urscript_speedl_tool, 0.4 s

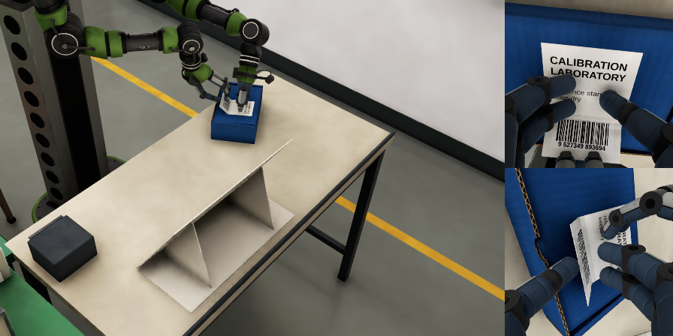R -39 1108 1475, 67 75 0, 73 -66 -17, 16, tips 0 -17 146, 12 16 147, -12 16 146. L 25 1125 1465, -10 99 5, -12 4 -99, 19, tips 0 18 145, 12 -19 146, -12 -18 147. Base. Camera 2012, 4 69 72, 100 -5 0

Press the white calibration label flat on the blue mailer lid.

speedl(in_tool([-0.009, -0.016, -0.004, 0.07, 0.44, 0.36]), a=5) # right
rq_move(223) # right
set_thumb([0.000, 0.000, 0.000]) # right
set_index([0.000, 0.000, 0.000]) # right
set_middle([0.000, 0.000, 0.000]) # right
speedl(in_tool([0.000, 0.000, 0.000, 0.00, 0.00, 0.00]), a=5) # left
rq_move(229) # left
set_thumb([0.000, -0.015, -0.006]) # left
set_index([0.000, 0.004, -0.005]) # left
set_middle([0.000, 0.012, -0.005]) # left
set_base([0.000, 0.000, 0.000])
